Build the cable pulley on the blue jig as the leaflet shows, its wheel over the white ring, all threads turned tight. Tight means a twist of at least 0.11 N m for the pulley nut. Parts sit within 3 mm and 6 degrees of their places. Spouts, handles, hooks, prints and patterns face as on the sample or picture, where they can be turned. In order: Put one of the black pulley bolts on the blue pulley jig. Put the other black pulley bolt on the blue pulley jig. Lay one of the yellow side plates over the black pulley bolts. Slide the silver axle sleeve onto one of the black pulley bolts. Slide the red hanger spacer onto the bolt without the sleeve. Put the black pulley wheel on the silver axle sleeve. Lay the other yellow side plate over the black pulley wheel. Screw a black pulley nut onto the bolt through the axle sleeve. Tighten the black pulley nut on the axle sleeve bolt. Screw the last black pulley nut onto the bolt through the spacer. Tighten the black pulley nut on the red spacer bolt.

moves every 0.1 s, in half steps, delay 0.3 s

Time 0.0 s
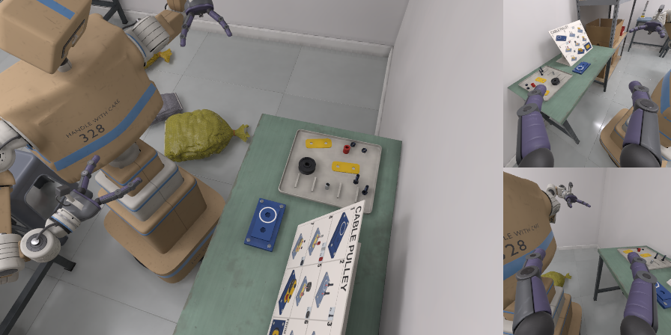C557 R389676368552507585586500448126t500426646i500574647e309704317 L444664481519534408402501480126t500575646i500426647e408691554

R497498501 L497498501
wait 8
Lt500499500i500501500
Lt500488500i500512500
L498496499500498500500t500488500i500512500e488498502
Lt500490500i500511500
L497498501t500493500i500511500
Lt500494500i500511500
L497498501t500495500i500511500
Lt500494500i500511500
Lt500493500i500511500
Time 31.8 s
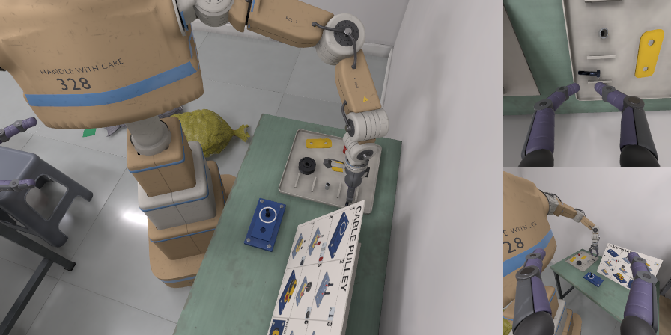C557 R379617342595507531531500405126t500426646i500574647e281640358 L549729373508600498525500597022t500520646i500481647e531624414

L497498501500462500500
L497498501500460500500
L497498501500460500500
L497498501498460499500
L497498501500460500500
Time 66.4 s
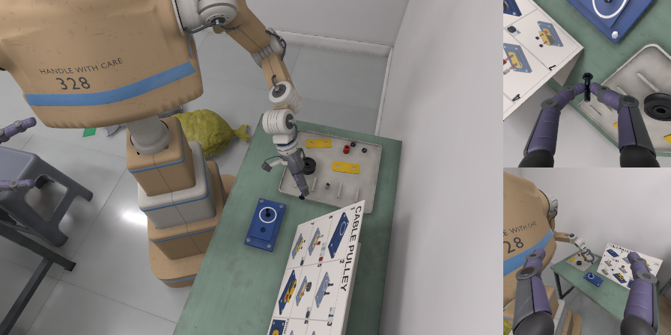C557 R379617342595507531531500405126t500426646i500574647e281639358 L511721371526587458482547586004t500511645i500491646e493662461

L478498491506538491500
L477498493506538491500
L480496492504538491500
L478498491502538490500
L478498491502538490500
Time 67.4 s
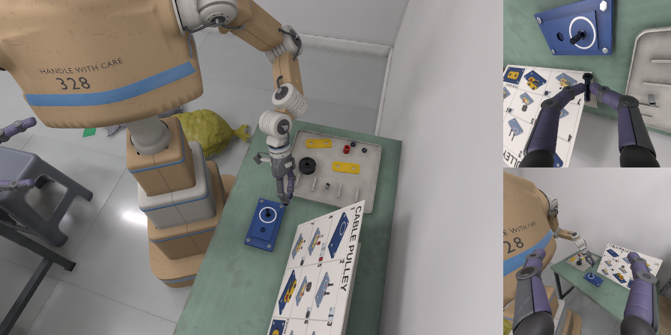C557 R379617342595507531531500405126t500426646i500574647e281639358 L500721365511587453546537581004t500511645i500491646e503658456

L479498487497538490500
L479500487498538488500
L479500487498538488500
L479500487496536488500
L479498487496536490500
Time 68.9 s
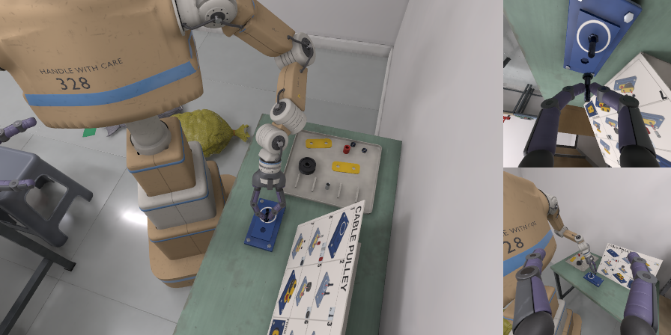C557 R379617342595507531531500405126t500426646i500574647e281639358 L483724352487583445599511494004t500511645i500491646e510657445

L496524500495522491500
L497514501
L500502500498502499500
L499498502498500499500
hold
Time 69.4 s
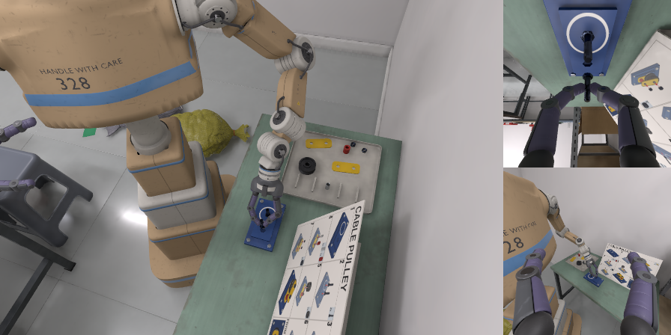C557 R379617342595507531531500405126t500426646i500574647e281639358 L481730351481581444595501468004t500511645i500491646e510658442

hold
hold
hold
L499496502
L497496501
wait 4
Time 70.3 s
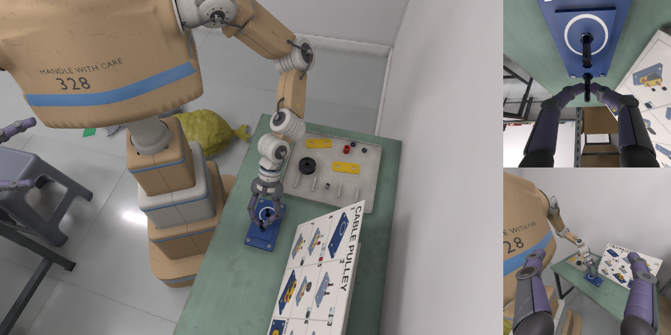C557 R379617342595507531531500405126t500426646i500574647e281639358 L481730350481580444595500468004t500511645i500491646e509658443

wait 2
L501500503t500487495i500522489
L501504503501500503500
L501506503
L501508503
L501510503501502503500
L501508503
L501508503
L501506503499500502500
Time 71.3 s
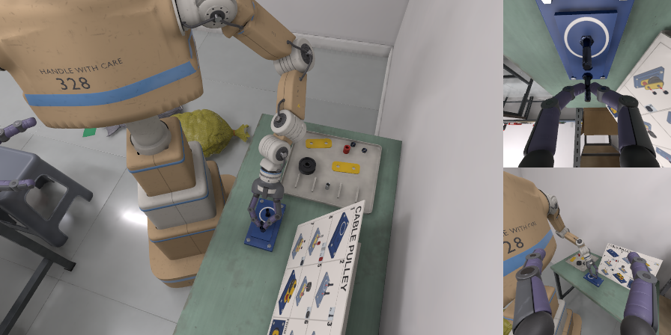C557 R379617342595507531531500405126t500426646i500574647e281639358 L481732351480581444595502468004t500511646i500491646e509659442

L499504502
L501502503
L499502502
hold
L500500500
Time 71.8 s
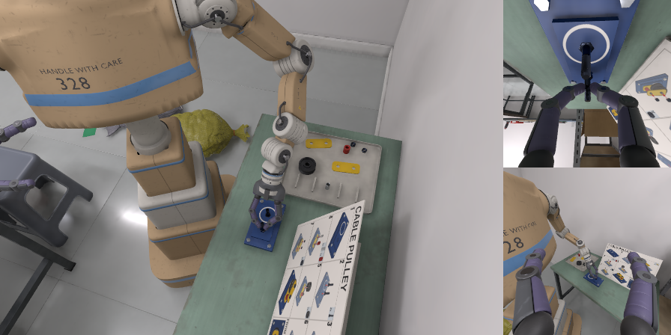C557 R379617342595507531531500405126t500426646i500574647e281639358 L481734351478580445594503467004t500511646i500491646e509659442

L500500500
L499502502
hold
L499502502
L499502502
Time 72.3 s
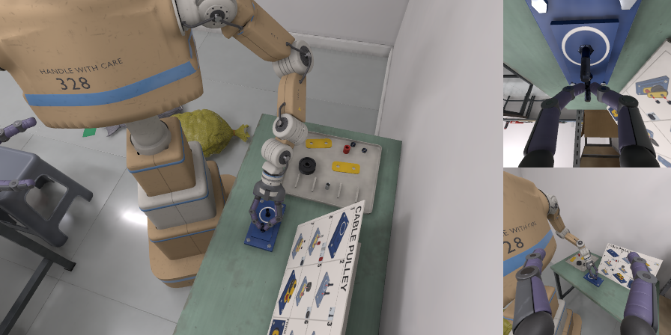C557 R379617342595507531531500405126t500426646i500574647e281639358 L481735351478580445594503467004t500511646i500491646e508659441

L499502502
L499502502
hold
hold
hold
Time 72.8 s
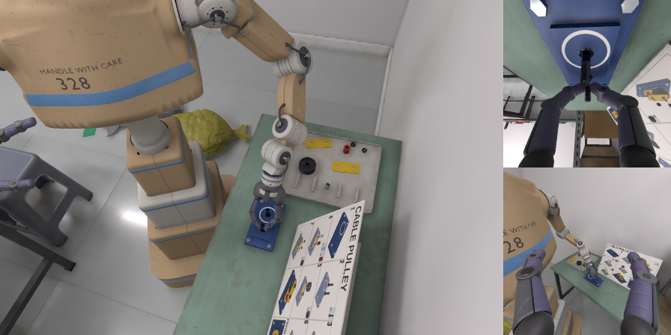C557 R379617342595507531531500405126t500426646i500574647e281639358 L481736351478580445594503467004t500511646i500491646e508660441

Le510494491
Le528480479
Le540470471
Le540466464
Le537466463
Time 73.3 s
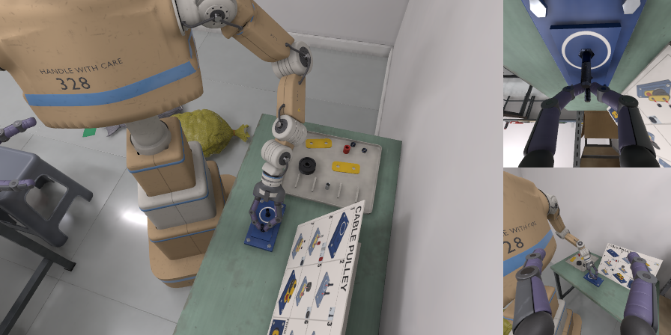C557 R379617342595507531531500405126t500426646i500574647e281639358 L481737351478580445594503467004t500511646i500491646e510658440

Le532468463
Le528472462
Le524474462
Le518474462
Le516474461
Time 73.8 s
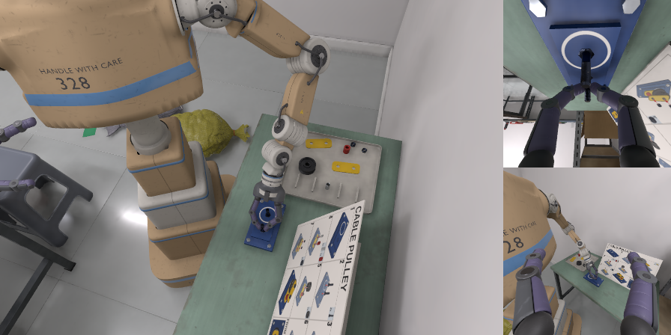C557 R379617342595507531531500405126t500426646i500574647e281640358 L481737351478580445594503467004t500511646i500491646e520649431

Le513476462
Le511478461
Le509478463
Le507480462
hold
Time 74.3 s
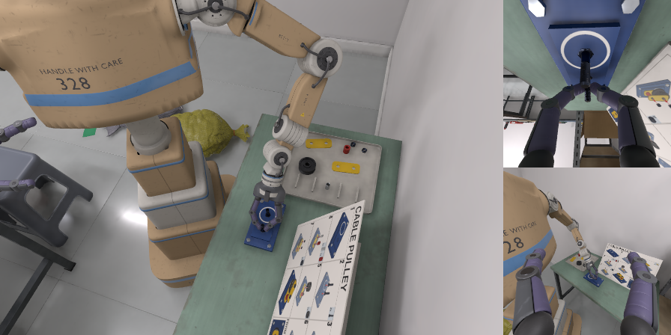C557 R379617342595507531531500405126t500426646i500574647e281640358 L481736351478580444594503467004t500511646i500491646e524642422

Le500492483
L499500502502500501500
L499500502
hold
Lt500488494i500518491
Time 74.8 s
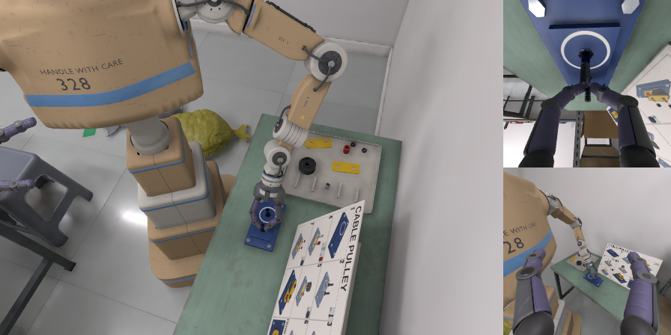C557 R379617342595507531531500405126t500426646i500574647e281639358 L481736351478580445594504467004t500511646i500491646e525639416

Lt500495498i500508497
L499498502500502500500t500501500i500499500
Lt500503500i500498500
Lt500505500i500496500
L499498502t500508500i500492499
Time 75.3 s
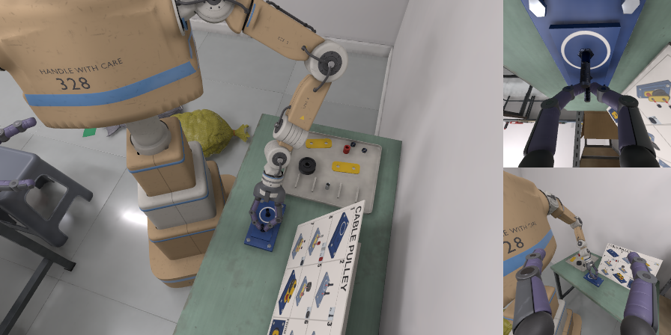C557 R379617342595507531531500405126t500426646i500574647e281639358 L481737351478581445594504467005t500512645i500490647e525639416

Lt500505501i500492500
L499484502498500495500i500495500
L500468504497498492500
L504446506499504493500
L509430510504512495500
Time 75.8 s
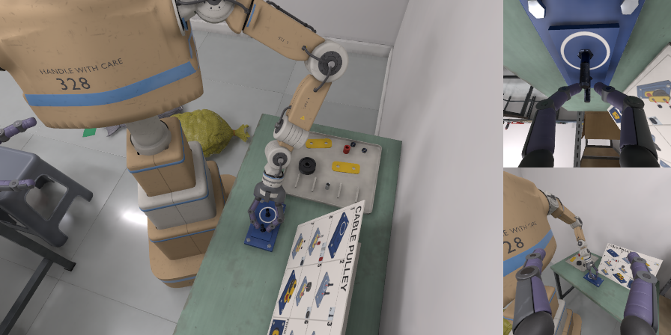C557 R379617342595507531531500405126t500426646i500574647e281639358 L481737351477581445594504466021t500520646i500482646e526639417

L519424518509524495500
L527434528513532494500
L538450539514536493500
L549466550515538491500t500503499i500497500
L555486557515538491500t500506499i500494500
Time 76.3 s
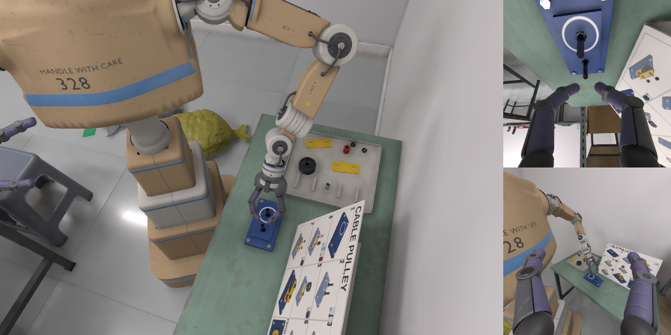C557 R379617342595507531531500405126t500426646i500574647e281639358 L484722354477583450590499456022t500520646i500481646e532626421

L560500561515538491500t500505500
L561510561513536490500
L563514562511536489500
L565516558510536487500
L566518557510536487500
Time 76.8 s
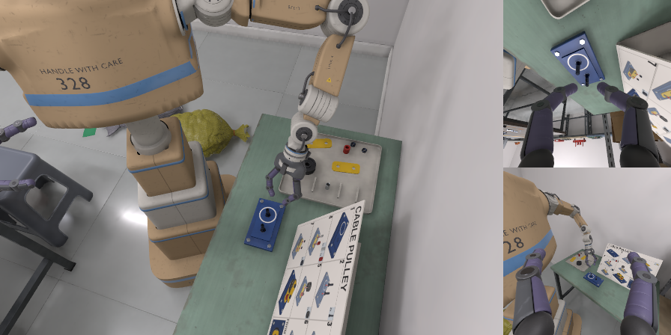C557 R379617342595507531531500405126t500426646i500574647e281639358 L497717368470591470570499429032t500525646i500476646e535616428

L568518556508536486500
L571518554509538484500
L570518550507536483500
L572516546506536485500
L575516545504536484500
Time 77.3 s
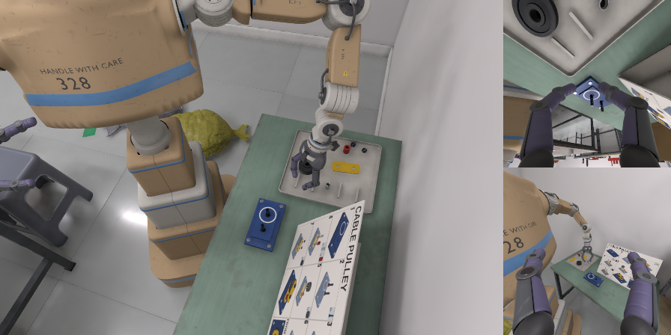C557 R379617342595507531531500405126t500426646i500574647e281639358 L515722383474596486544499410034t500525646i500475646e535614430

L575518543503538482500
L577520544503538482500
L576520541502536484500
L572522540500536483500
L565526537499536482500
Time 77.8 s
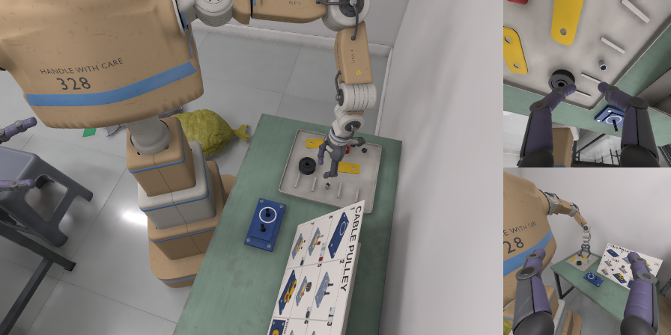C557 R379617342595507531531500405126t500426646i500574647e281639358 L535728395485599498512499401034t500525646i500475646e535615430

L545530527498530484500
L526528515498524488500
L510518508499514493500
hold
hold
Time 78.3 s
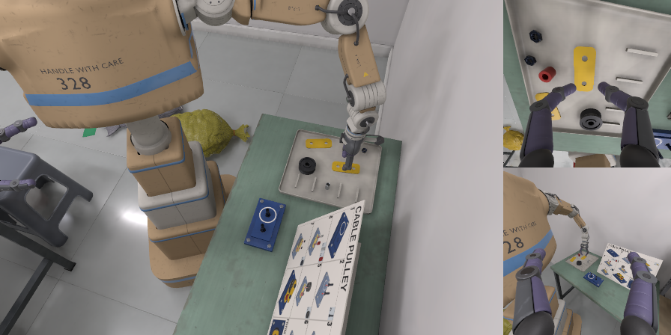C557 R379617342595507531531500405126t500426646i500574647e281639358 L551736404498600500482500402034t500525646i500475646e534619429

hold
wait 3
L496496499
hold
hold
hold
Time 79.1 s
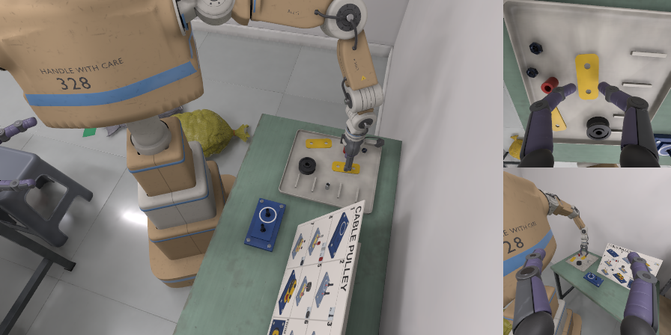C557 R379617342595507531531500405126t500426646i500574647e281639358 L552737405500600500478500402034t500525646i500475646e534620429

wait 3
L499500502
L499504502
L499508502
L500508500e497504486
L502508501
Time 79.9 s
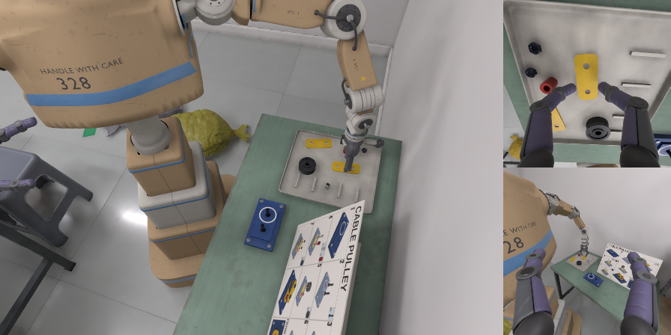C557 R379617342595507531531500405126t500426646i500574647e281639358 L552738404500600500478500402034t500525646i500475646e534620428

L502506501
L497506501
L497504501
L499504502
L499504502
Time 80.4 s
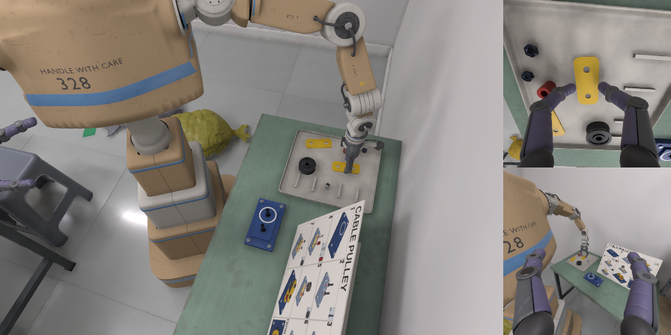C557 R379617342595507531531500405126t500426646i500574647e281639358 L553741404500600500478500402034t500525646i500475646e534622426

L497502501
L497500501
L497500501
L497500501
L497496501
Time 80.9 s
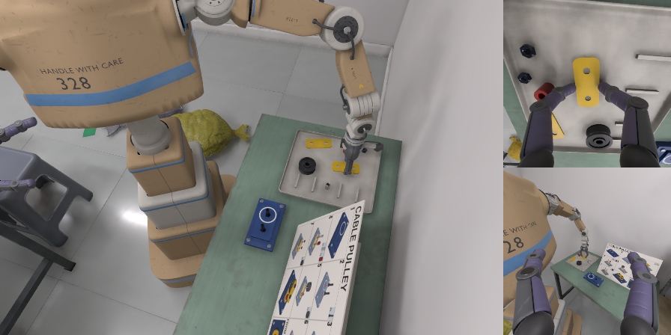C557 R379617342595507531531500405126t500426646i500574647e281639358 L553742404500600500478500402034t500525646i500475646e533623425

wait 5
Lt500498500i500501500
Lt500495500i500505500
Lt500495500
Lt500499500i500505500
L499498502t500501500i500505500
Li500505500
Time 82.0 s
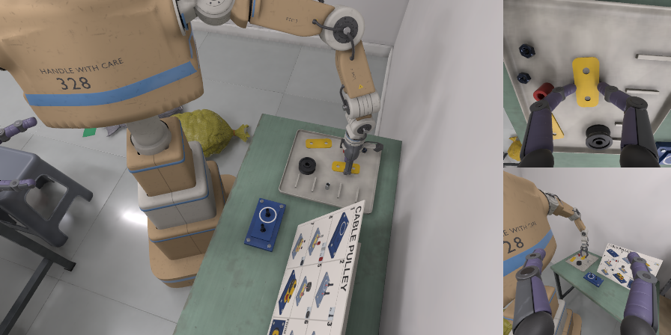C557 R379617342595507531531500405126t500426646i500574647e281639358 L553742404500600500478500402029t500523646i500477647e533623425

Li500505500
Li500506500
hold
Li500506500
Li500507500
L497498497i500507499
Lt500498500i500504499
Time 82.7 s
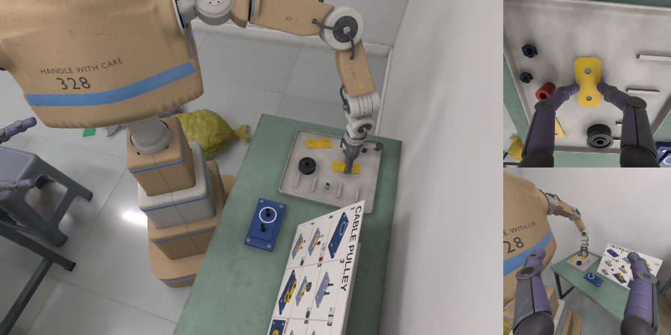C557 R379617342595507531531500405126t500426646i500574647e281639358 L553742405500600501478501402024t500523646i500482648e533623425

Lt500495499i500508497
Lt500491497i500511495
Lt500490497i500514494
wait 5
L496486500
L492472499
L481460494498506499500
L466454488500516500500
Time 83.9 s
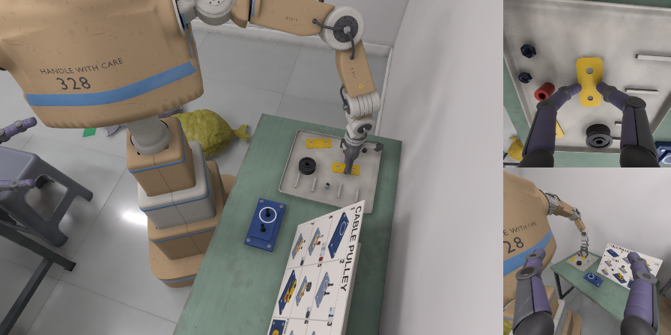C557 R379617342595507531531500405126t500426646i500574647e281639358 L553742404500600500478500402022t500522646i500484647e533623426

L452458481500526500500
L441464474500534500500
L437474475499538502500
L437480475499540502500
L440486473500538500500
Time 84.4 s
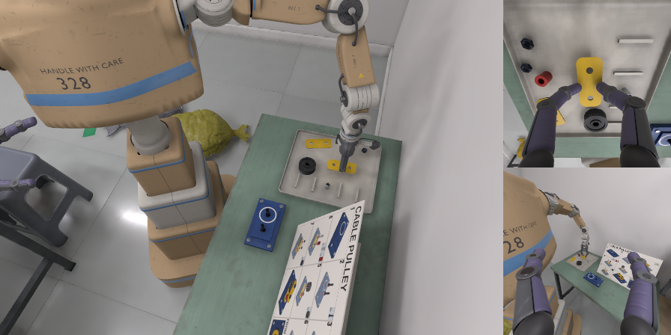C557 R379617342595507531531500405126t500426646i500574647e281639358 L545733400500600499465500406022t500522646i500484647e535615430

L438488471500538500500
L437488470500538500500
L438488471502538501500
L439488469501538503500
L440488467499538502500
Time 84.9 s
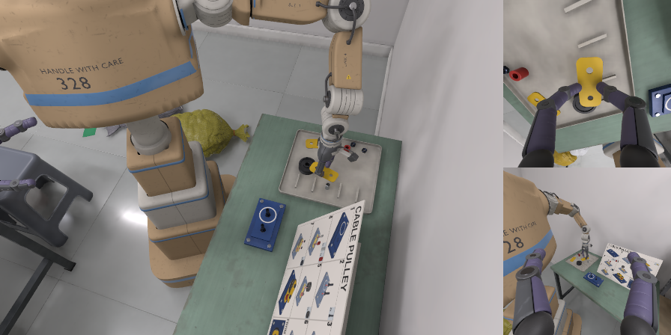C557 R379617342595507531531500405126t500426646i500574647e281639358 L529729393500600499435500424022t500522646i500484647e535616427

L443490464500538500500
L442490462500540500500
L444488462500538500500
L445488460500538500500e486508445
L447488459500538500500
